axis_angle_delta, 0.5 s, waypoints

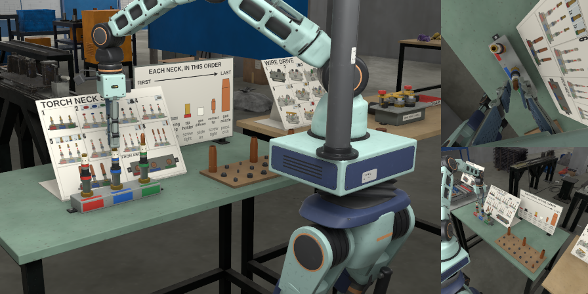R 526 344 181, 0 0 -100, 96 -28 0, 20. Base. Camera -822 1045 586, 75 -60 -28, -62 -78 0

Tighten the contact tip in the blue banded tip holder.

position: 0.1 -0.1 -0.1; rotation: 0.00 0.00 1.00 53.2
base: 0.0 0.0 0.0
